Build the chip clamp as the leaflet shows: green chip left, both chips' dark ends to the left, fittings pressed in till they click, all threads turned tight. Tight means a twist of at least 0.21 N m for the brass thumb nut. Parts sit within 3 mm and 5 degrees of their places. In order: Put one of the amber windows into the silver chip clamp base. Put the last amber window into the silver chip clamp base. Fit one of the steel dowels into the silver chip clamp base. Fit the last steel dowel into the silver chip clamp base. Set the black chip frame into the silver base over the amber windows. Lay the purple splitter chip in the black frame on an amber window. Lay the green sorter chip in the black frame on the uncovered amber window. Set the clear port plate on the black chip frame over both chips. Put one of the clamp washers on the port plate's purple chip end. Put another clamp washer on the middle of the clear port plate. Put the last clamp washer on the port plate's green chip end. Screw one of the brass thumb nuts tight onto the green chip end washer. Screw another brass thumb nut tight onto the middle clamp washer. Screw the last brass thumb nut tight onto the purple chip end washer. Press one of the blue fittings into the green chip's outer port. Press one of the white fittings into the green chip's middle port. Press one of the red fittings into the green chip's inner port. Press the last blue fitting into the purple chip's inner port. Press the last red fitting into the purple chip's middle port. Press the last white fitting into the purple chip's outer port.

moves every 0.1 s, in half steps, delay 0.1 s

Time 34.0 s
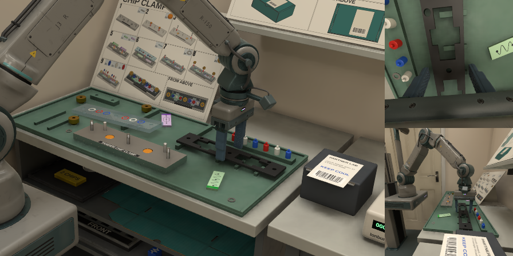C525 R525653544498600502443500418068e463541512

hold
R498500499500498500479
hold
R500500500
hold
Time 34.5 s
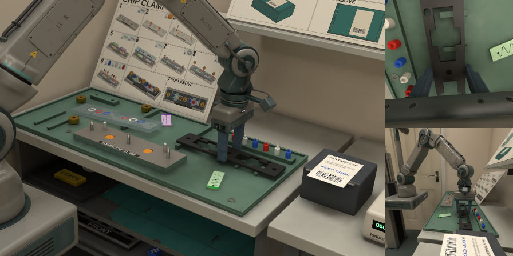C525 R525653544498600502444500417055e463542512

hold
hold
R500474500
R499450502
R490440500
R476448502
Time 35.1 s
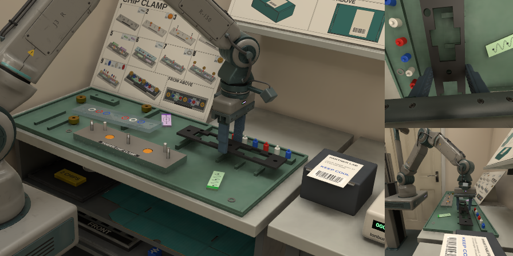C525 R525647544498600502444500417055e461539511

R451466506
R427484508
R406496509498500499500
R397498511
R393498510
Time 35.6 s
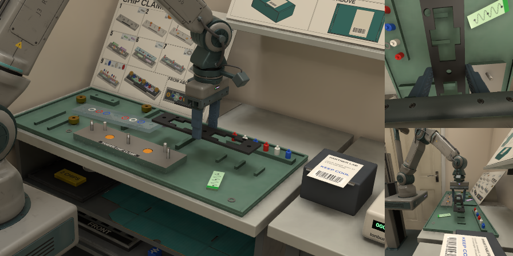C525 R507641546499600501444500417055e449530508

R394498511
R394500511
R394500511498500499500
R400500510
R408500509
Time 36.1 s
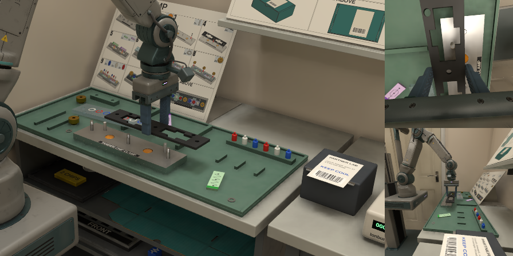C525 R479641549500600500444500417055e433523504

R432508507
R458516503500500500500
R480514503
R494508501
hold
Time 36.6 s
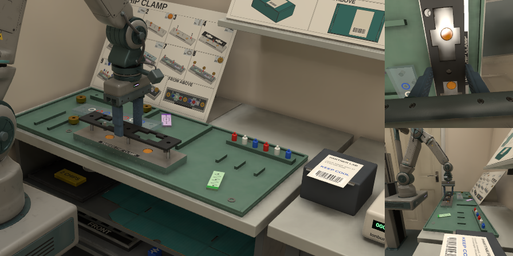C525 R466643550500600500444500417055e427520503

hold
hold
R500502500
R501506498
R500514497
R498518499
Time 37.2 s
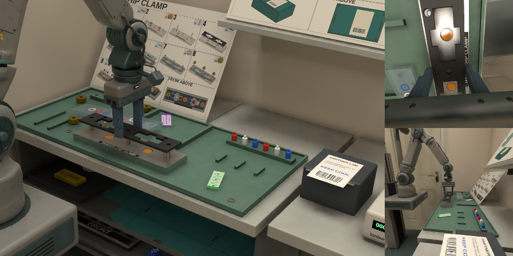C525 R466645550500600500444500417055e427521504

R500514500
hold
hold
hold
R500508500
R500516500
